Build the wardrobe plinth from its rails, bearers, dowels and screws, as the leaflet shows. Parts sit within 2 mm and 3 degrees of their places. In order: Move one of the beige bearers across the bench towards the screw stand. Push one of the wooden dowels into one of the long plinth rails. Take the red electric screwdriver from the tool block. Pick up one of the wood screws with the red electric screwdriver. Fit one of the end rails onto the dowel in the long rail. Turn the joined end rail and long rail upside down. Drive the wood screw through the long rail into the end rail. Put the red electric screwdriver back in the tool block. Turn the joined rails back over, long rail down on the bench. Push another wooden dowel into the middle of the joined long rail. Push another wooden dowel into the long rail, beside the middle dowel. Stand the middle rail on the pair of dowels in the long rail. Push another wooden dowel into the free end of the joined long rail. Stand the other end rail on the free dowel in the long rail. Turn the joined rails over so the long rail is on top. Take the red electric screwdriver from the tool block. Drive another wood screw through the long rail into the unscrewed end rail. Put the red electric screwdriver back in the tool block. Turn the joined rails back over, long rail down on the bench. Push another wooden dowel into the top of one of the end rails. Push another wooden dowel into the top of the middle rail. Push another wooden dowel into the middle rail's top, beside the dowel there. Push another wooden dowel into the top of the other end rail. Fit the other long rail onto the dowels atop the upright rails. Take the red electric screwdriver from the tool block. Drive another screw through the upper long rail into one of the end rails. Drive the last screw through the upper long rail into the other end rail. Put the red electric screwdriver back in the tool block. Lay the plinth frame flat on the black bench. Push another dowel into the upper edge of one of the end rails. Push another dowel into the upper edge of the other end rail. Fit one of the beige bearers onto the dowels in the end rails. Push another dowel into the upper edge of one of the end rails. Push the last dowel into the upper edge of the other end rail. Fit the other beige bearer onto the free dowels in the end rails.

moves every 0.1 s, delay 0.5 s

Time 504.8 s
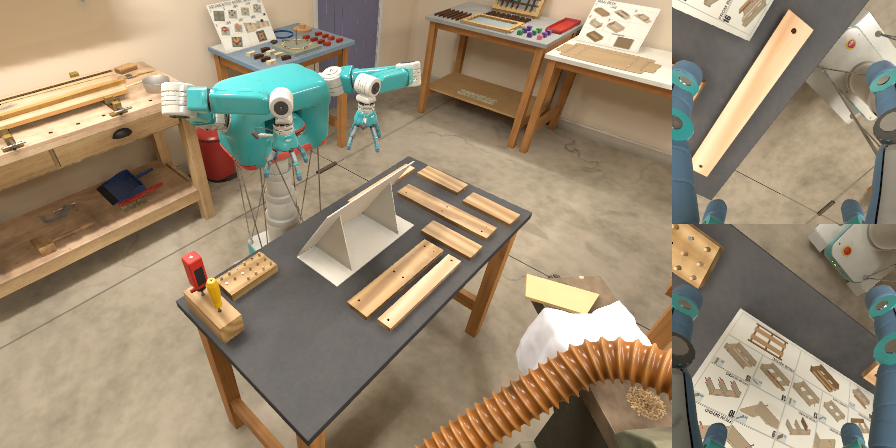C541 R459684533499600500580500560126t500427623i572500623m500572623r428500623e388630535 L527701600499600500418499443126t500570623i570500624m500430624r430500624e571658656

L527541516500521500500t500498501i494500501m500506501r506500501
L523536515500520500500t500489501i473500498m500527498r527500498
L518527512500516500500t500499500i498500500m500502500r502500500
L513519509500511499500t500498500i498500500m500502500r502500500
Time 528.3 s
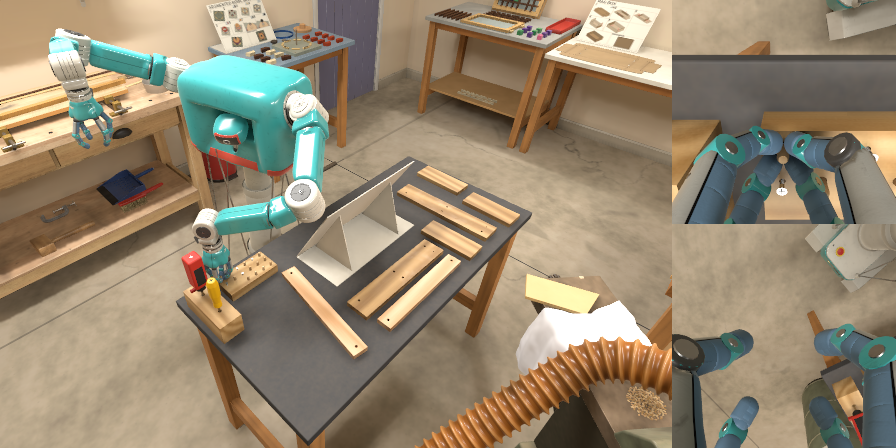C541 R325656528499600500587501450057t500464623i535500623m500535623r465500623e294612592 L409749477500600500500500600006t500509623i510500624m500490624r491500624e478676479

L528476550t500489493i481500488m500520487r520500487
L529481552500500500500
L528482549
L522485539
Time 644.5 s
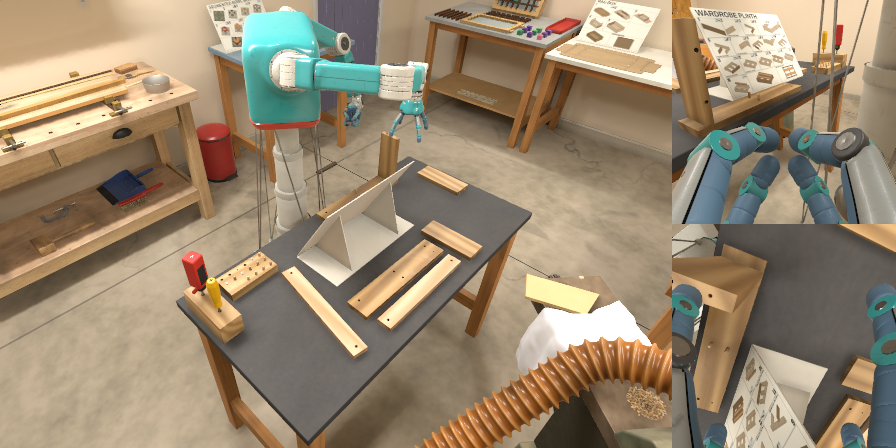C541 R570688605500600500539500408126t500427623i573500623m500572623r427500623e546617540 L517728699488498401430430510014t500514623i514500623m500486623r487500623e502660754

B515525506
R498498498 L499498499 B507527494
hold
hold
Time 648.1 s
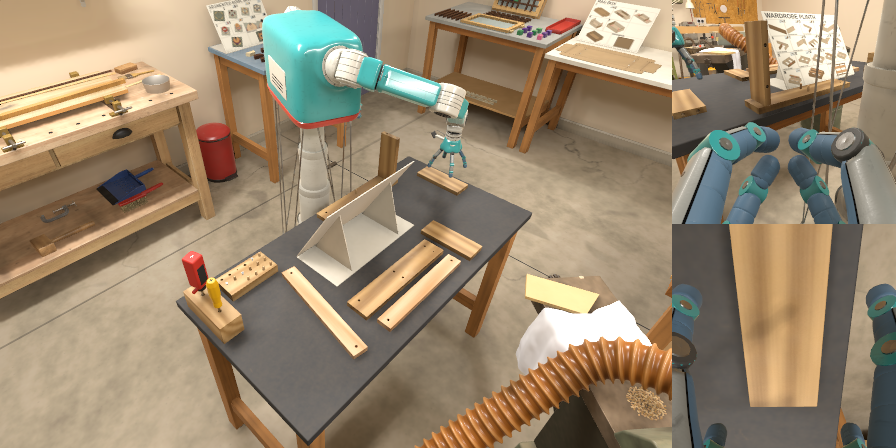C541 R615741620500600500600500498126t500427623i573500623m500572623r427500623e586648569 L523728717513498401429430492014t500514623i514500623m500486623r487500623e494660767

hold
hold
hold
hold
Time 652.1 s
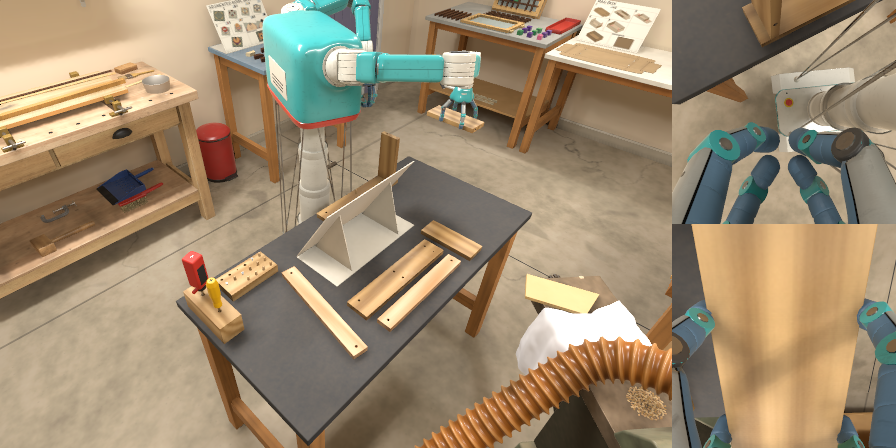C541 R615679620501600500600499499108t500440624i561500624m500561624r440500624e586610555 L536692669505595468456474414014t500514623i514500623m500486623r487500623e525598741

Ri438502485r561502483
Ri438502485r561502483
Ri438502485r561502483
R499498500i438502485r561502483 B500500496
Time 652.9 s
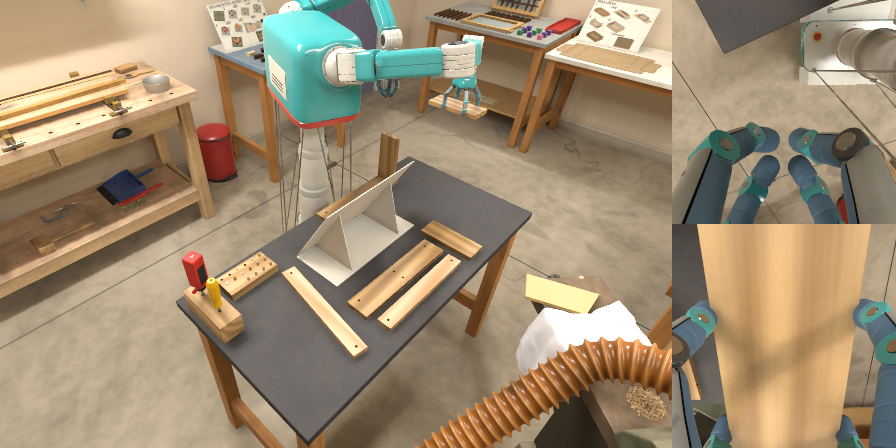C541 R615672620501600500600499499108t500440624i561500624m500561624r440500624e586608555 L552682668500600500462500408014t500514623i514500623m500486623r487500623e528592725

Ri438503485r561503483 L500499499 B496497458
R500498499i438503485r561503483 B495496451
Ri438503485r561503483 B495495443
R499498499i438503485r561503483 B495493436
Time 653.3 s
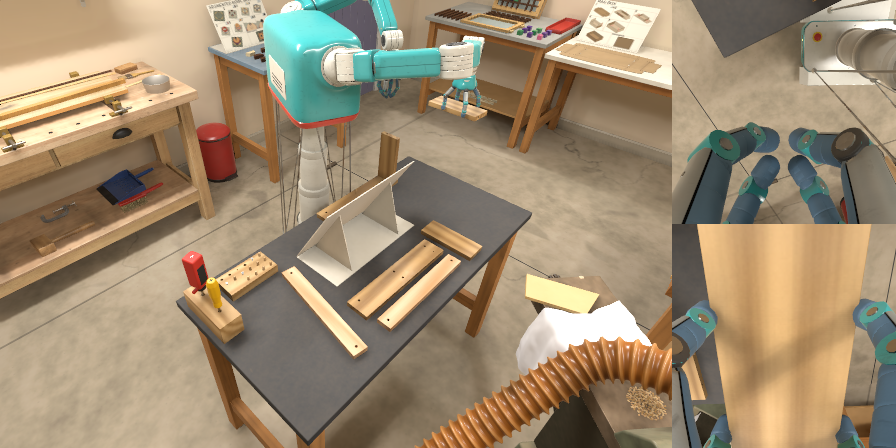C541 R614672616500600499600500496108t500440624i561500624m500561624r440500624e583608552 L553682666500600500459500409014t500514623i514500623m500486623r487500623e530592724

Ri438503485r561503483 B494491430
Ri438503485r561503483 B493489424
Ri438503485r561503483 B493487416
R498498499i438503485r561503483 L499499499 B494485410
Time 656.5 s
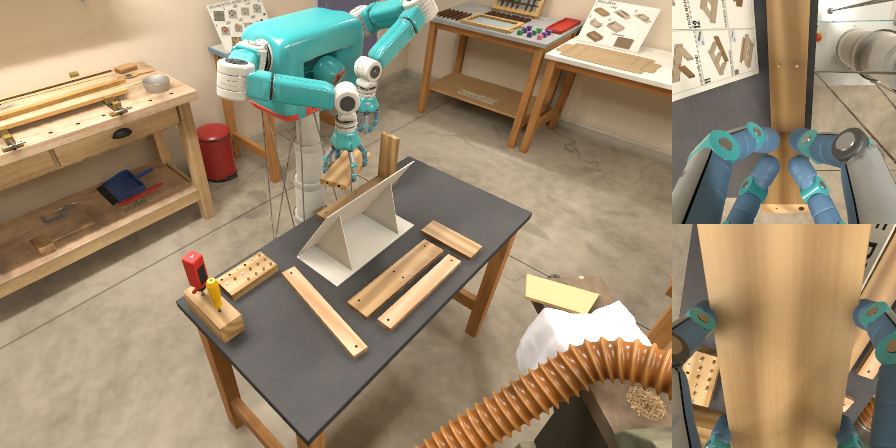C541 R505672516500600500536500407108t500440624i561500624m500561624r440500624e433608519 L525682592500600500400500501014t500514623i514500623m500486623r487500623e570592636

R502507517508503493500i438505485m501437484r561504483 L497479500
R504514530513504488500i438505485m501437484r561505483 L496468501
R506519538517505484500i438505485m501437484r561505483 L494460500
R507523543521506482500i438505485m501437484r561505483 L495463500
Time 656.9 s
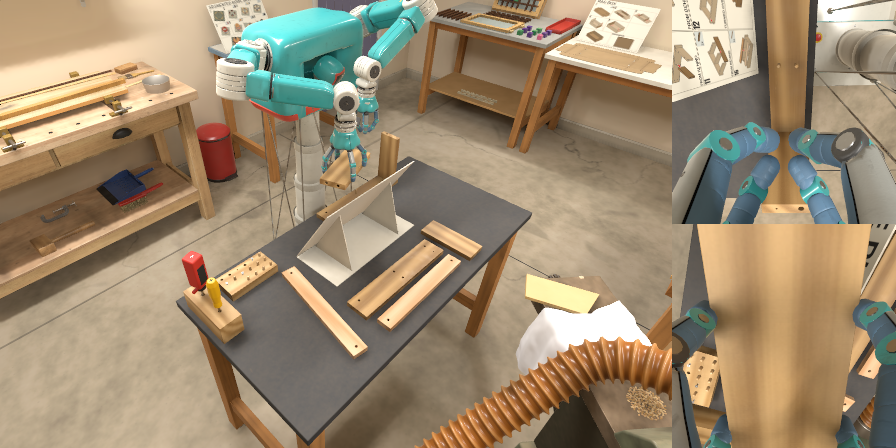C541 R505672516500600500536500407108t500440624i561500624m500561624r440500624e433608519 L525682592500600500400500501014t500514623i514500623m500486623r487500623e570592636

R508525545523506482500i438505485m501437484r561505483 L497470499
R508526547524506482500i438505485m501437484r561505483 L498482500
R508526549524506481500t500539496i438505485m501437484r561505483
R509526549524506482500i438505485m501437484r561505483e488543504 L499498501
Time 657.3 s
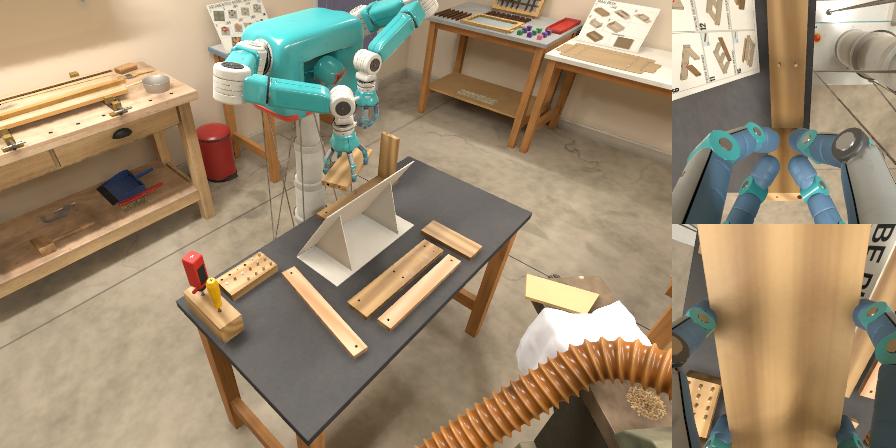C541 R507676523511599510533506406108t500440624i561500624m500561624r440500624e430611518 L525675592500600500400500500014t500514623i514500623m500486623r487500623e570589638

R509527549525505482500i438505485m501437484r561505483e491552508
R509528549525504483500i438505485m501437484r561505483e490567516
R509529549525504483500i438505485m501437484r561505483e489579527
R508529550526504484500i438505485m501437484r561505483 L499507501
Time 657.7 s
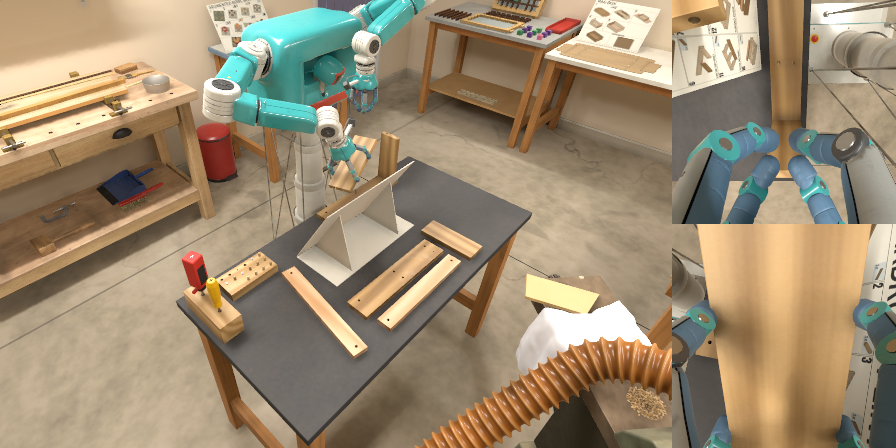C541 R512689546541581542529532410108t500440624i561500624m500561624r440500624e420628518 L523662591500600500400500501014t500514623i514500623m500486623r487500623e569583641

R508528549525503484500i438505485m501437484r561505483 L499518501
R508530544522502486500i438505485m501437484r561505483 L500529501e497512490
R507533535518501489500i438505485m501437484r561505483 L500536500
R504531523511501493500i438505484m501437484r561505483 L499535501
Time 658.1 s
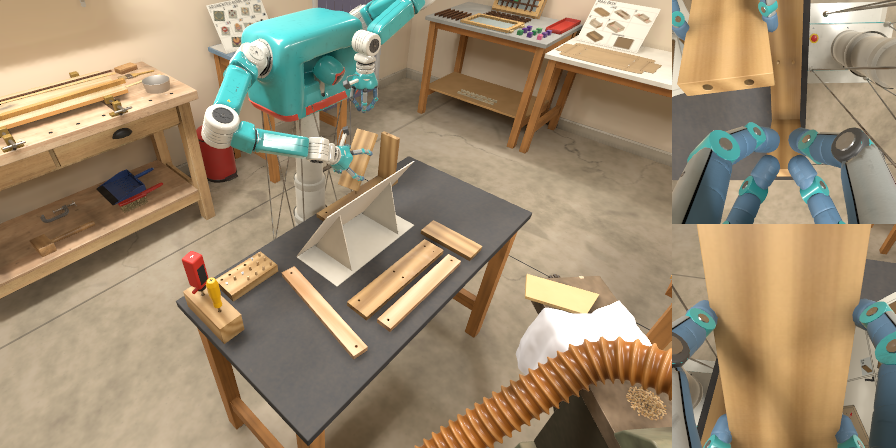C541 R517700567561548563535555424108t500440624i561500624m500561624r440500624e416656525 L523662591500600500400500501014t500514623i514500623m500486623r487500623e569583641

R501526512505501497500i438505484m501437484r561505483 L499528501
R499516504i438505484m501437484r561505483 L500516500
Ri438505485m501437484r561505483
Ri438505484m501437484r561505483
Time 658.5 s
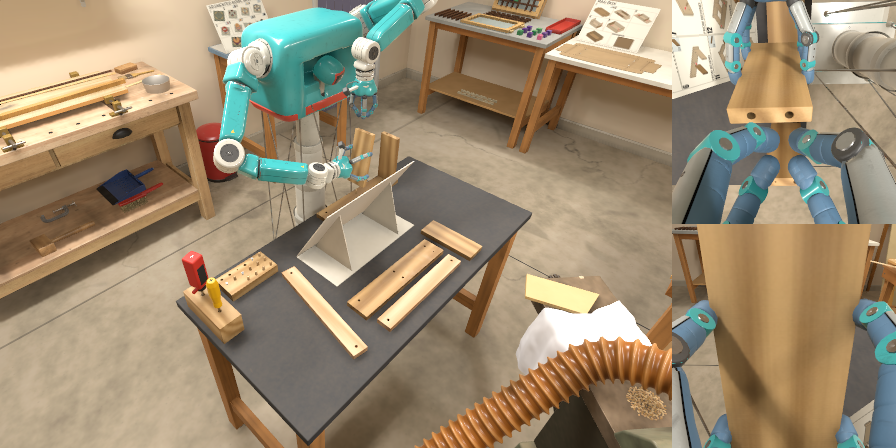C541 R521711584570513570545568443108t500440624i561500624m500561624r440500624e415682543 L523670591500600500400500501014t500514623i514500623m500486623r487500623e569586639

R500498501i438505484m501437484r561505483
Ri438505484m501437484r561505483
R500500501500500499500i438506484m501437484r561505483e501504506 L500505501
R500503500501499498500i438506484m501437484r561505483e502506510 L500514502
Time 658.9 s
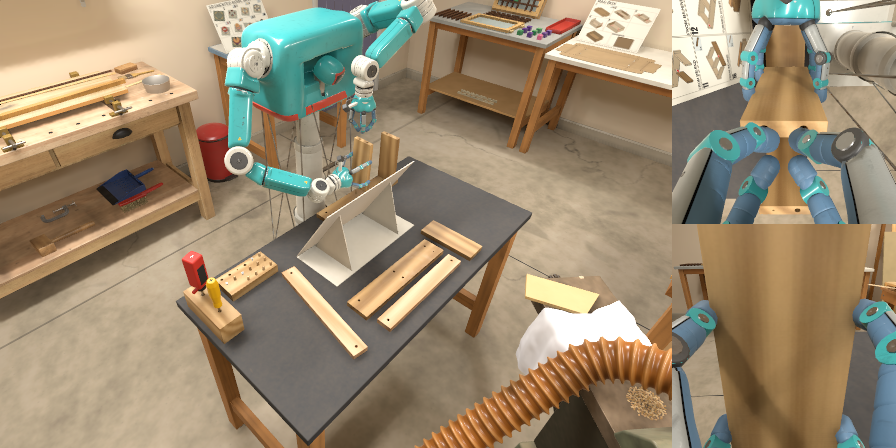C541 R522722590572500570549571450108t500440624i561500624m500561624r440500624e418693556 L523682591500600500400500500014t500514623i514500623m500486623r487500623e568593635

R499504500i438506484m501437484r561505483e503507510 L500520502500500501500
R500504500501500498500i438506484m501437484r561505483e503506509 L500521501500499502500
R500504500502500498500i438506484m501437484r561505483e504505508 L500521501
R500504500i438506484m501437484r561505483 L500519501500500501500
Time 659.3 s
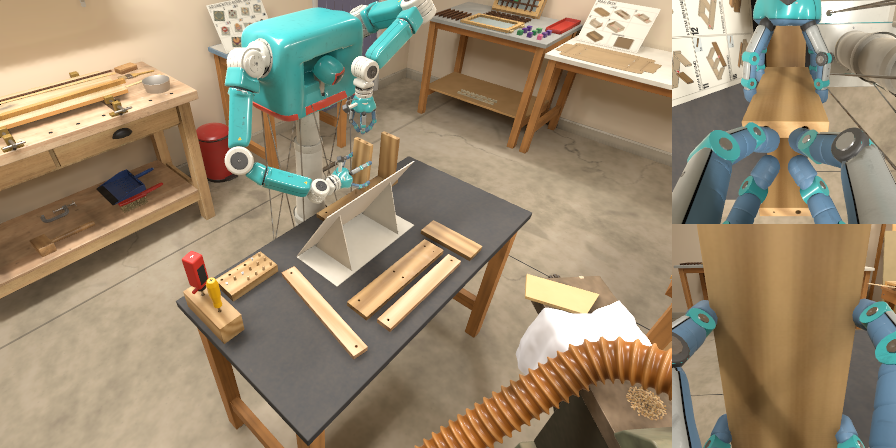C541 R522722590571500570549571449108t500440624i561500624m500561624r440500624e418692556 L523682591500600500400500501014t500514623i514500623m500486623r487500623e568593635

R499504500t500538496i438506484m501437484r561506483 L499515501
R500505500500500499500i438506484m501437484r561506483 L499510501
R500505500i438506484m501437484r561506483 L500507501
R500504501i438506484m501437484r561506483 L500506501
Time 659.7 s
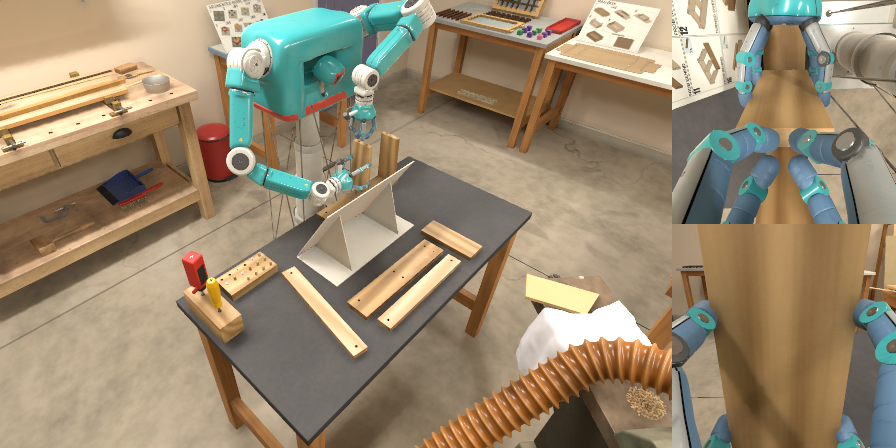C541 R522725590571497570552570451108t500440624i561500624m500561624r440500624e420696561 L524691592498600500400498500014t500514623i514500623m500486623r487500623e569599633

R500504501i438506484m501437484r561506483 L500506501
R500505501i438506484m501437484r561506483 L500507501
Ri438506484m501437484r561506483 L501507501m500499501
Ri437506484m501437484r561506483
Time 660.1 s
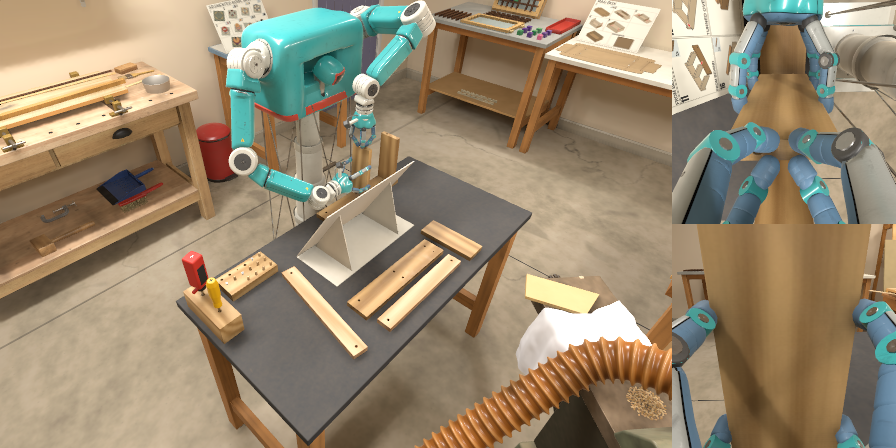C541 R522727590571496571552570452108t500440624i561500624m500561624r440500624e421696562 L523697592497600500400497500014t500514623i514500623m500487623r487500623e568602631

Ri437506484m501437484r561506483
Ri437506484m501437484r561506483 Lr499500501
Ri437506484m501437484r561506483
R500505502i437506484m501437484r561506483 L501508501
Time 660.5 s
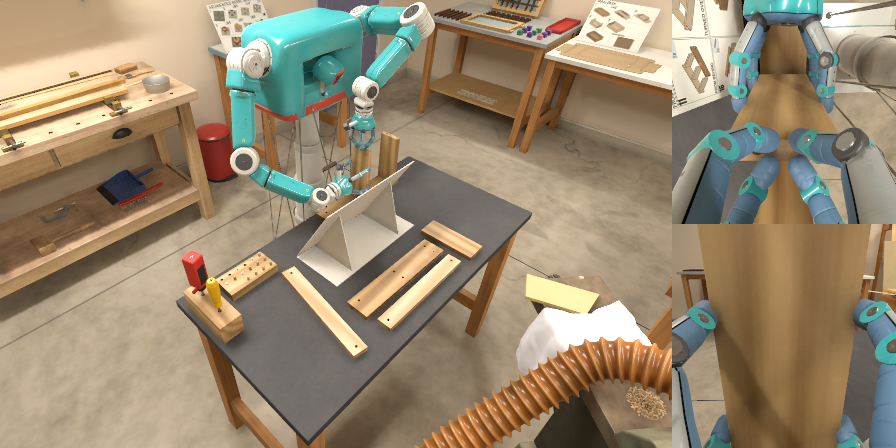C541 R522729589571495570553570452108t500440624i561500624m500561624r440500624e422697563 L523699592497600500400497500014t500514623i514500623m500487623r487500623e568604631

R500509502i437506484m501437484r561506483 L501512501
R500511502i437506484m501437484r561506483 L501515502
R500513502i437506484m501437484r561506483 L501517502m500498502r499500502
R500515501500500501500i437506484m501437484r561506483e506505511 L501519501
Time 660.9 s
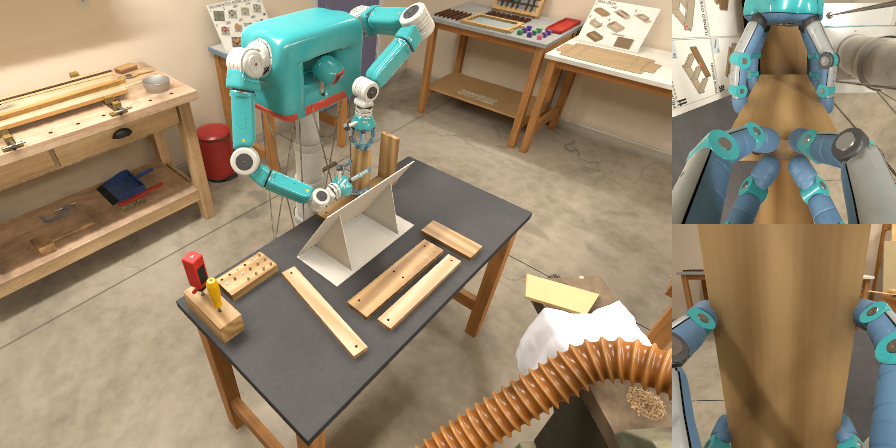C541 R522729589571495570552570452108t500440624i561500624m500561624r440500624e422697563 L523699592498600500400498500014t500514623i514500623m500487623r487500623e568604631

R500516501t500542495i438500485m500438484e506506513 L501520501
R500515502e505504509 L501519502
Re504503505 Li500500501
L502517501m500498503
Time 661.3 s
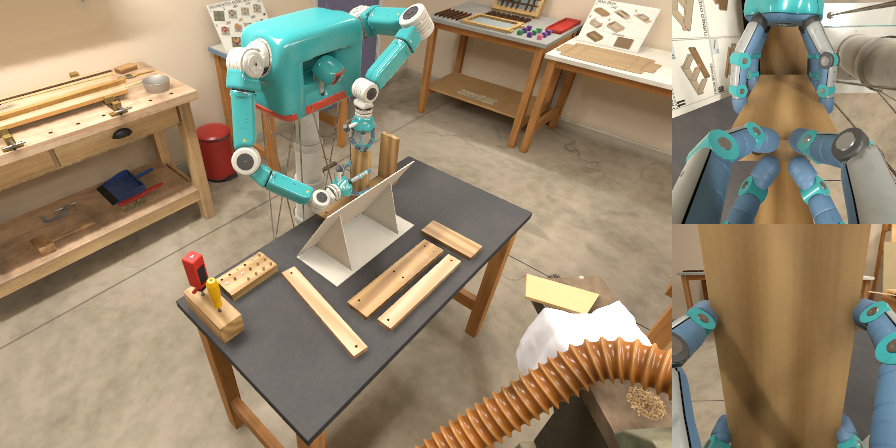C541 R522731589571495570553570452108t500440624i561500624m500561624r440500624e423697564 L523701592498600499400498500014t500514623i514500623m500487622r487500622e568605630

hold
Lr498500503
R500514501
R499517502 L502518501m500497503
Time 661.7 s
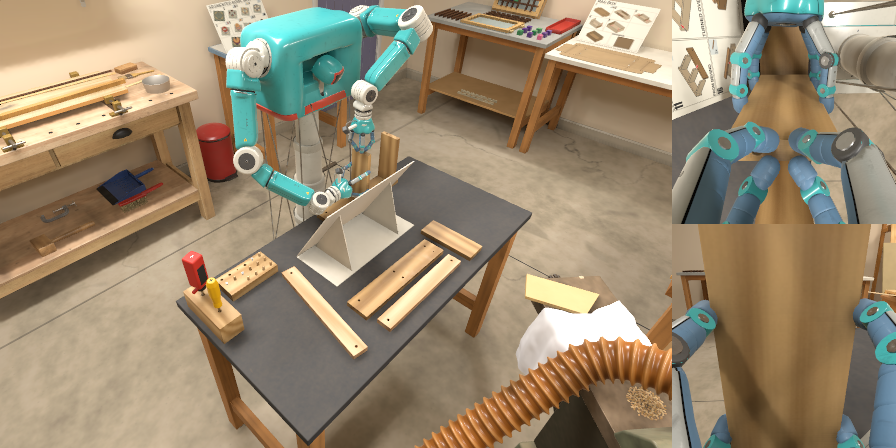C541 R522732589571494570553570452108t500440624i561500624m500561624r440500624e424698566 L523702592498600499400498500014t500514623i514500623m500487622r487500622e568606630

R499518502 L502519501
hold
hold
L502518501r496500503
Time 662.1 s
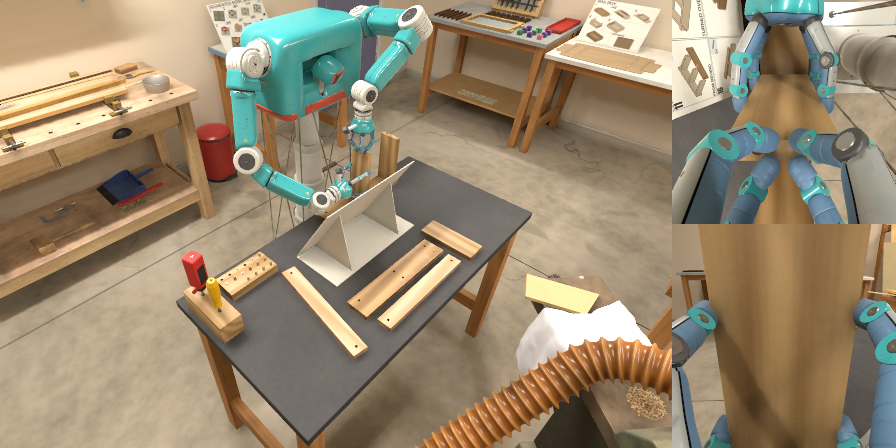C541 R522732589571494570553570452108t500440624i561500624m500561624r440500624e425698566 L523702592498600499400498500014t500514623i514500623m500487623r487500622e568606630

R499515501 L502513501m500496504r496500504
R499511501 L502506501
R499508501 L501496501m500495503
R499504501 L501486501m500495503r495500503
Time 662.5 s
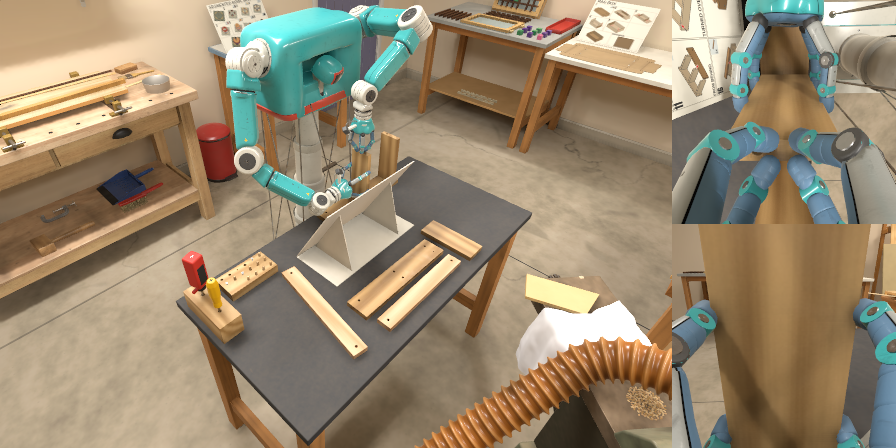C541 R522732589571494570554570452108t500440624i561500624m500561624r440500624e425699566 L523702592499600499400499500013t500514623i514500623m500487622r487500622e568606630

R499502501 L501480501m500497501r497500501
R499499501 L500481501i500500499m500502498r501500498
R499498501 L500487500r502500497e499490502
Lm500502498r502500498
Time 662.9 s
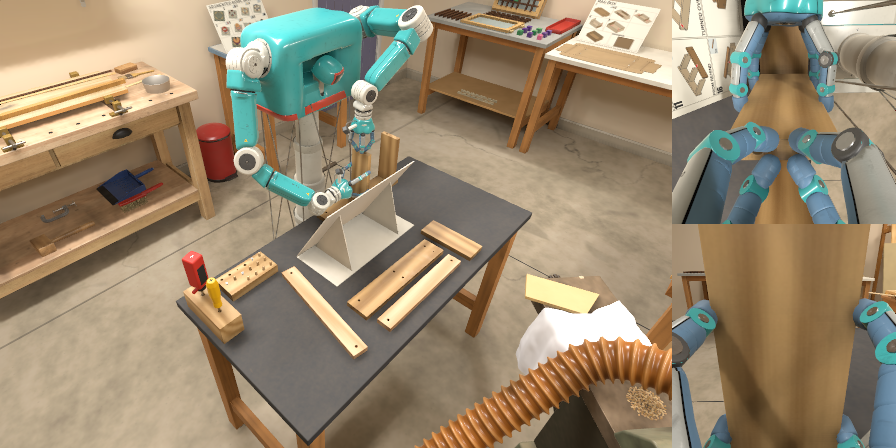C541 R522732589571494570553570452108t500440624i561500624m500561624r440500624e424699566 L523702592498600500400498500013t500514623i514500624m500487624r488500624e568605630

hold
hold
Rt500539497i443500489m500442488r557500487
R499499500t500518501i473500501m500472501r527500500
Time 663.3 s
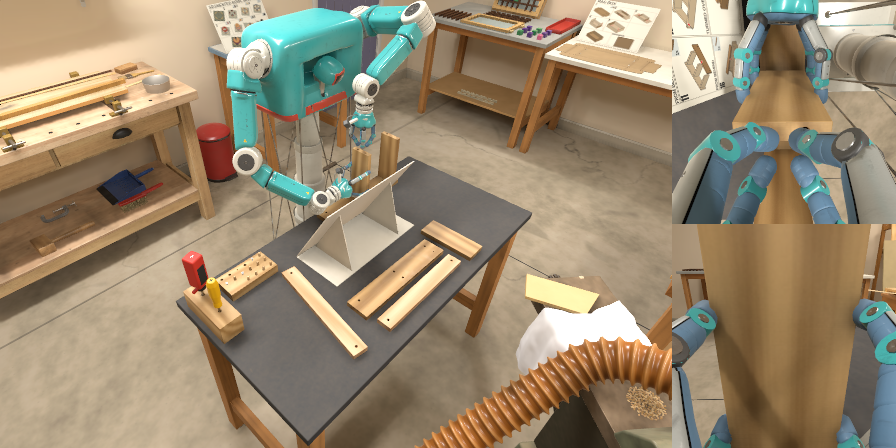C541 R522732589571495570552570452108t500440624i561500624m500561624r440500624e423698566 L524695592497600500400497500015t500514623i514500623m500485625r485500625e569601632

Rt500499500i501500500m500501500r500500501
R497499498t500498500i502500500m500501500r498500500
R491500492t500498500i503500500m500502500r498500500
R484501485t500497500i503500501m500502501r497500500
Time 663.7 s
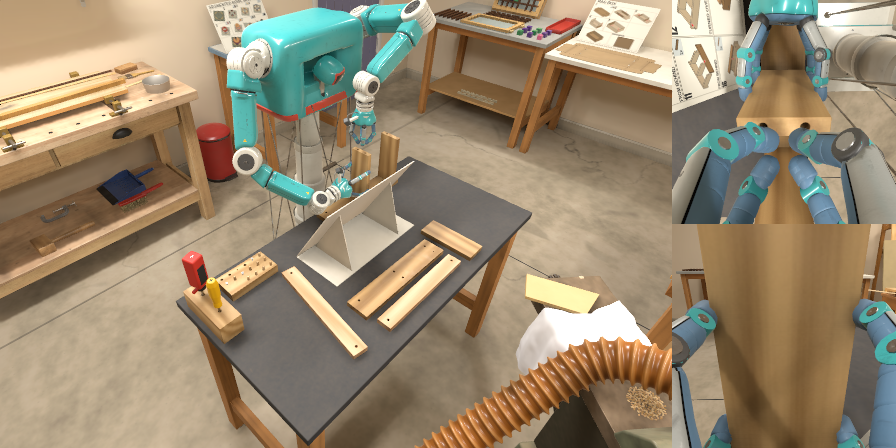C541 R522732589571495570553570452108t500440624i561500624m500561624r440500624e423698566 L524694592497600500400497500014t500514623i514500623m500486623r486500623e569600632

R481501481t500490499i506500500m500507500r491500500
R483500483t500491499
R490500491t500495499i504500499
Ri502500499
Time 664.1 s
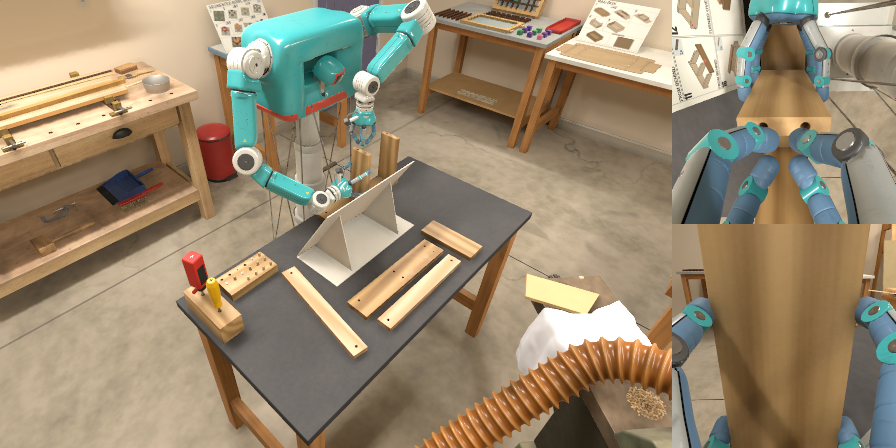C541 R521732589571495570553570452115t500436624i564500624m500565624r437500624e422698565 L524694592497600500400497500014t500514623i514500623m500486623r486500623e569600632

Ri502500499m500501500
hold
R500499500
hold
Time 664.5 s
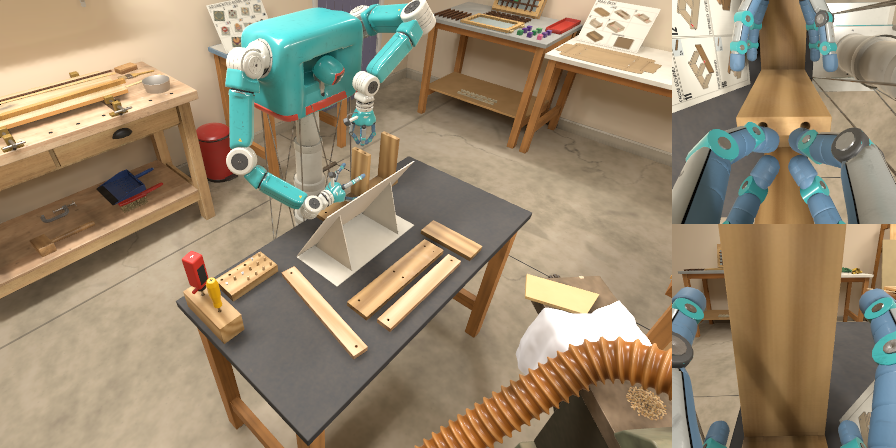C541 R514732582571496570552570452126t500427623i571500624m500572624r428500623e418697563 L524694592497600500400497500014t500514623i514500623m500486623r486500623e569600632

R494499495498500502500t500509500i492500500m500491500r508500500 Lt500508500i509500500m500491500r491500500
R485498486494500506500t500512500i488500500m500488500r512500500 Lt500517500i517500500m500483500r483500500
R473498474489500511500t500511500i489500500m500490499r510500499 Lt500519500i519500500m500481500r481500500
R463497463485500515500t500508500i489500500m500491499r509500499
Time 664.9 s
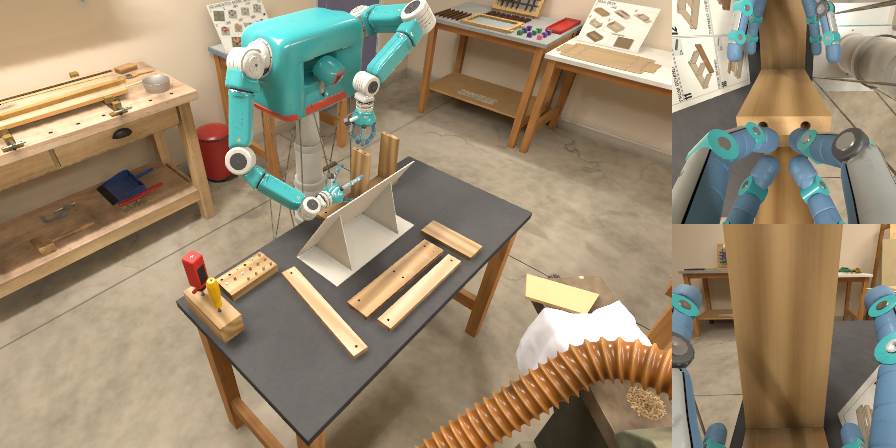C541 R514733582571495570552570452126t500427623i572500623m500573623r427500623e418697563 L524694592497600500400497500014t500514623i514500623m500486623r486500623e569600632

R457496456482500517500t500506500i489500500m500490500r510500500
R455495454481500518500t500505500i489500500m500489500r511500500
R455495453481500519500t500506500i489500500m500488500r512500500
R455496453481500519500t500507500i489500500m500489500r511500500
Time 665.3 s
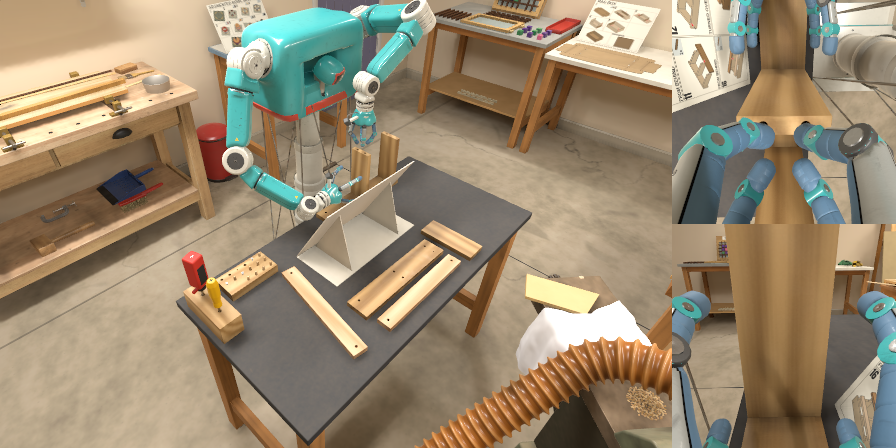C541 R510732577571504570548570448112t500437623i563500624m500563624r437500624e410692557 L524694592497600500400497500036t500526623i524500623m500476623r476500623e569600632

R455496454481500519500t500508500i489500500m500488500r512500500e481449475
R454495454481499519500t500508500i488500500m500488500r512500500e485449479
R454496455481499519500t500508500i488500500m500488500r512500500
R455496455480500519500t500509500i487500500m500488500r512500500
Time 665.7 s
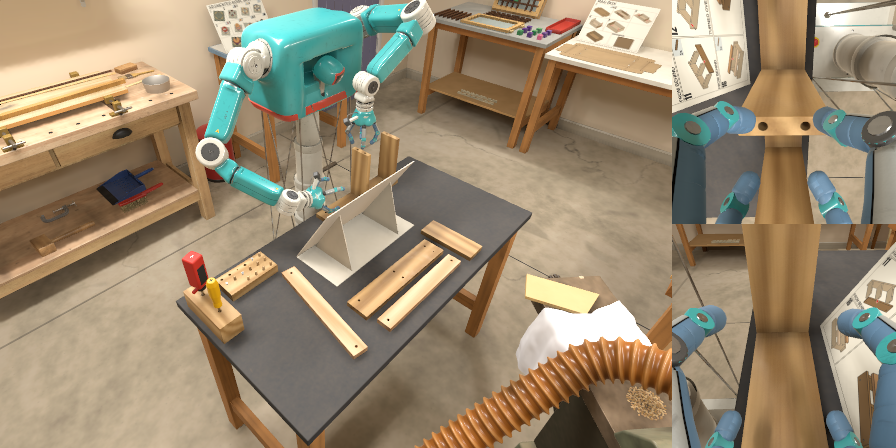C541 R494732561566536565532565431095t500444624i552500623m500553623r447500623e398679546 L524694592497600500400497500055t500535623i534500623m500466623r466500623e569600632

R455496455480500519500t500512500i487500500m500487500r513500500
R455497455481499519500t500512500i487500500m500487500r513500500
R456497456482499519500t500513499i493500499m500488499r512500499
R458498458482500518500t500513499i493500499m500494499r506500499
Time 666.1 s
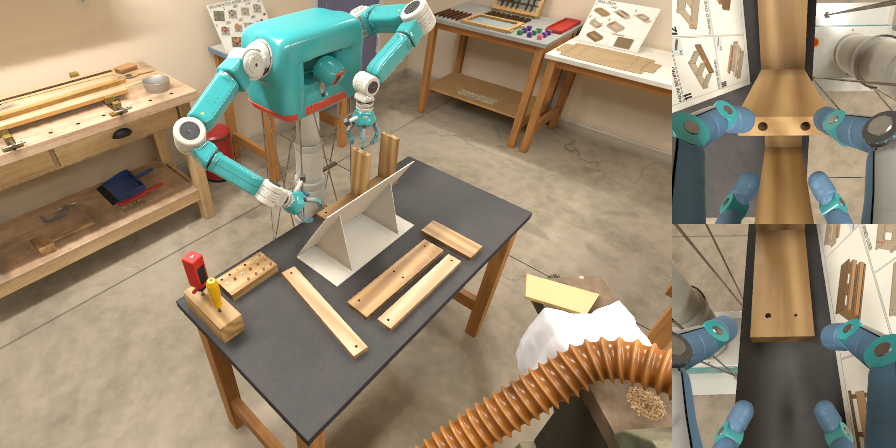C541 R471732538548574547513547413069t500455624i537500624m500537623r463500623e387652534 L524694592497600500400497500055t500535623i534500623m500466623r466500623e569600632

R464498464484500516500t500513500m500496500r504500500
R473498473488500512500t500508497i485500494m500486494r514500494
R482498483492500508500t500502500i498500500m500498500r502500500
Rt500507497i492500496m500491496r509500496
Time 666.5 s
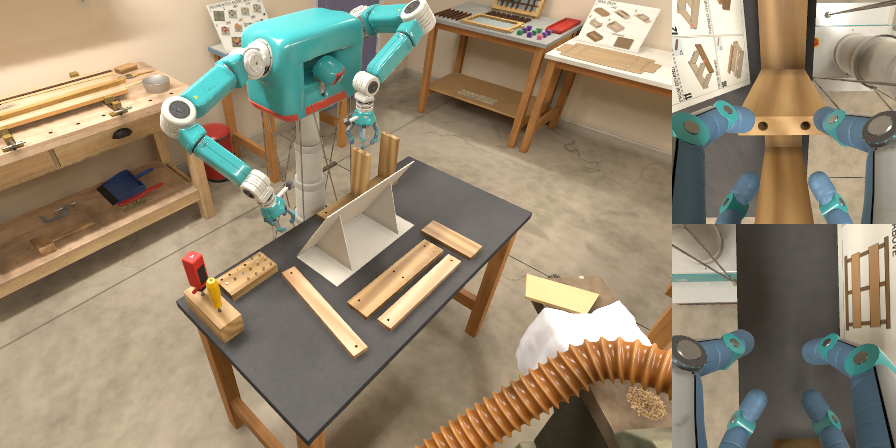C541 R450731518523595522503522403040t500469624i522500624m500523624r477500624e385638532 L524694592497600500400497500055t500535623i534500623m500466623r466500623e569600632

Rt500516492i482500488m500481488r519500488
R500499501t500500501i500500501m500501500r499500500
Rt500494504i510500505m500510505r490500505
R500504501
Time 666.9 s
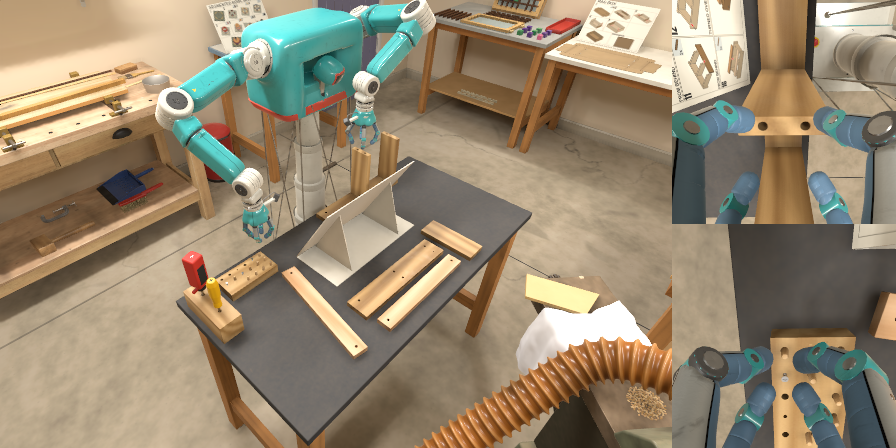C541 R436731503502600502500502400016t500483622i512500621m500512621r488500621e384635531 L524694592497600500400497500055t500535623i534500623m500466623r466500623e569600632

R501514501
R501523501
R501530501500499500500m500501500
R501530501
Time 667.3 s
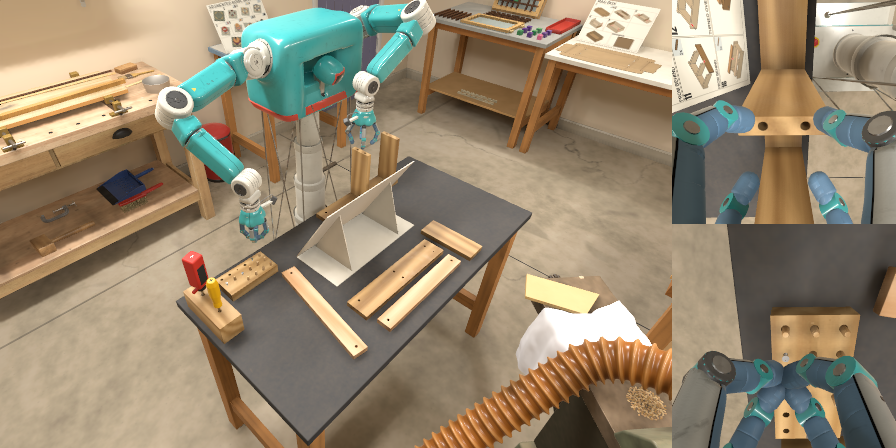C541 R435731502500600500500500400007t500488620i508500619m500509620r492500619e384635531 L524694592497600500400497500055t500535623i534500623m500466623r466500623e569600632

R501525501
R501516501
hold
hold
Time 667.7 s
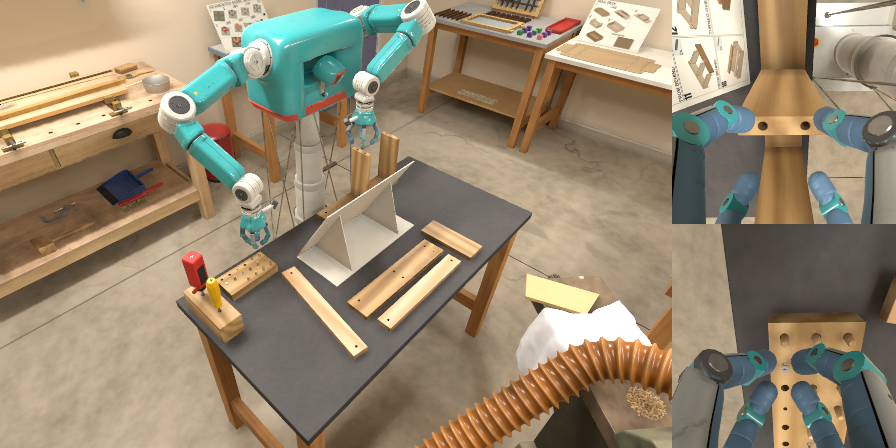C541 R435739502500600500501500400019t500484623i516500623m500517623r484500623e387642531 L524694592497600500400497500055t500535623i534500623m500466623r466500623e569600632

hold
Rt500503500i498500500m500498500r503500500
R500500500t500505500i496500500m500495500r505500500
Rt500505500i496500500r505500500
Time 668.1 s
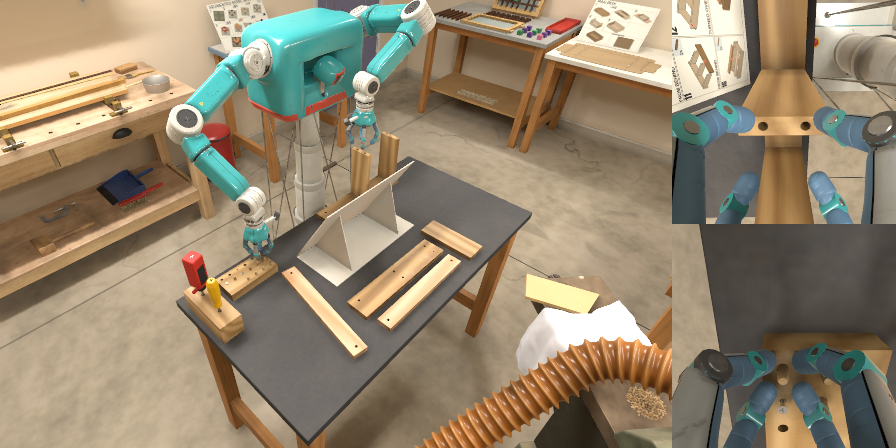C541 R436748503500600500501500400020t500483623i517500623m500517623r484500623e389648532 L524694592497600500400497500055t500535623i534500623m500466623r466500623e569600632

R500501501t500505500i495500500m500495500r505500500
Rt500505500i495500500m500495500r501500500
R500499501t500505500i495500500m500495500
R501487501t500505500i495500500m500499500
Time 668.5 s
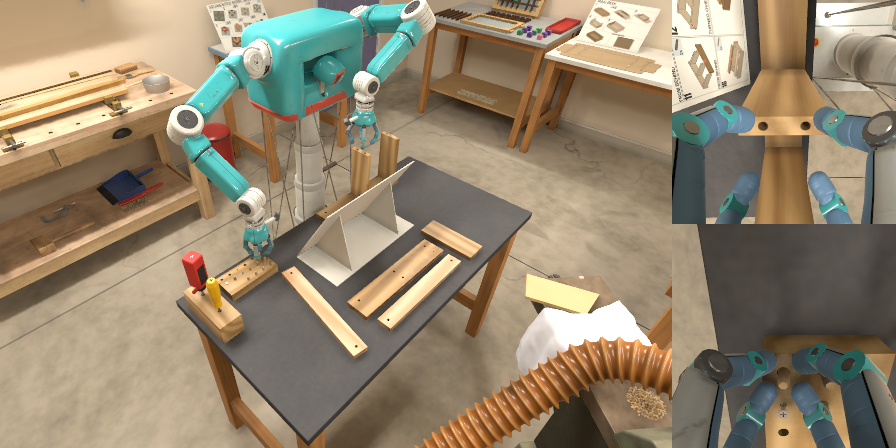C541 R436748503500600500501500400017t500485623i516500623m500516623r485500623e389648532 L524694592497600500400497500055t500535623i534500623m500466623r466500623e569600632

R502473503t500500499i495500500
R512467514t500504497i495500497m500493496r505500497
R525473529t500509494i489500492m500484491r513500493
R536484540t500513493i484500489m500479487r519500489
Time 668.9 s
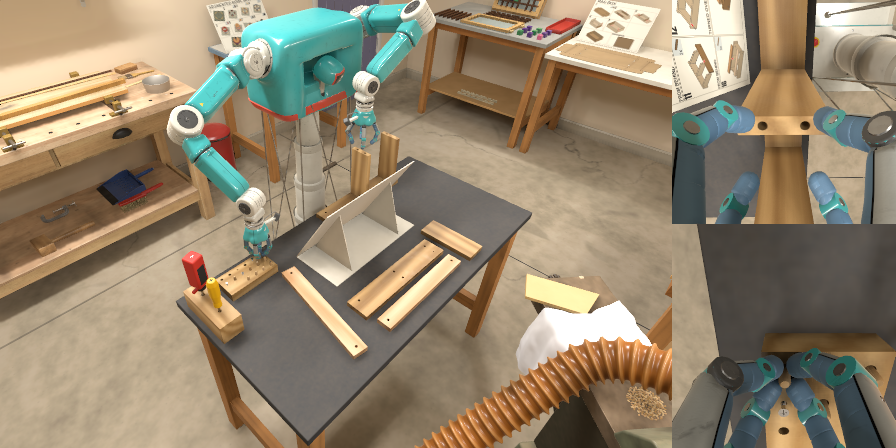C541 R436748502500600500501500400007t500491623i511500623m500511623r488500623e389648532 L524694592497600500400497500055t500535623i534500623m500466623r466500623e569600632

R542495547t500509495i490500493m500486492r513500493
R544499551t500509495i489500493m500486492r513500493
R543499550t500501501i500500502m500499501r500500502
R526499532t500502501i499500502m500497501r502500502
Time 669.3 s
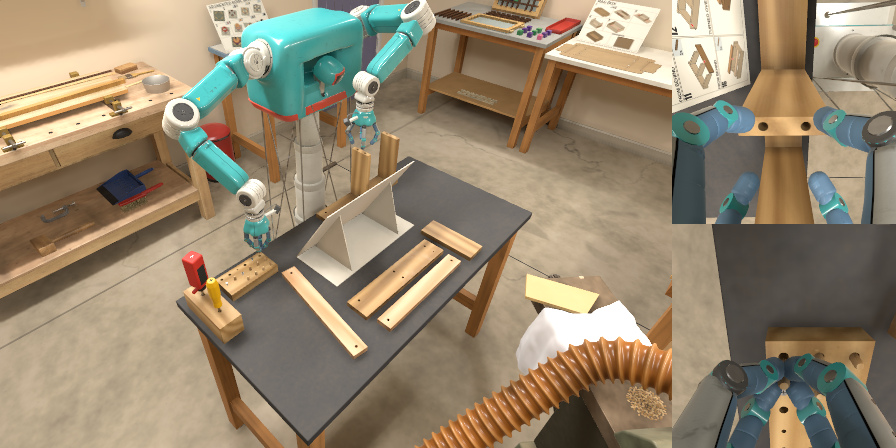C541 R440738507500600500501500400004t500493623i507500623m500510623r489500623e387641531 L524694592497600500400497500055t500535623i534500623m500466623r466500623e569600632

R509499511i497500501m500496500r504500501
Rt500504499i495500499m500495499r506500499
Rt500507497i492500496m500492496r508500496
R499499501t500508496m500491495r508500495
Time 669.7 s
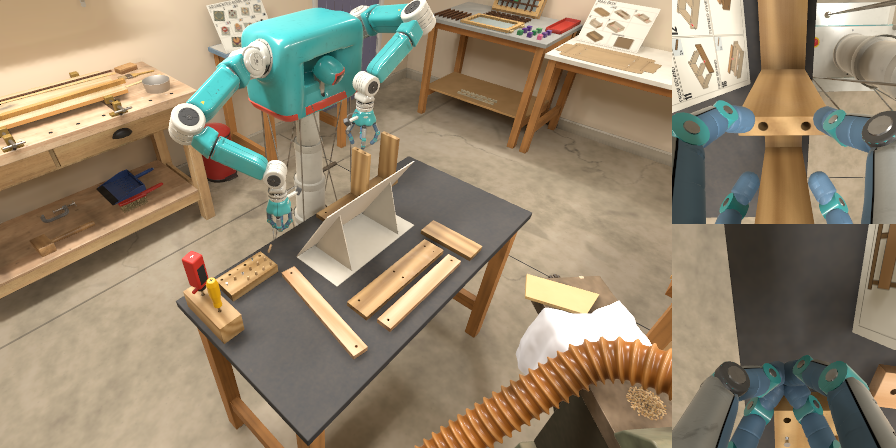C541 R458736527500600499501499400000t500494622i506500621m500507622r492500622e395651529 L524694592497600500400497500055t500535623i534500623m500466623r466500623e569600632

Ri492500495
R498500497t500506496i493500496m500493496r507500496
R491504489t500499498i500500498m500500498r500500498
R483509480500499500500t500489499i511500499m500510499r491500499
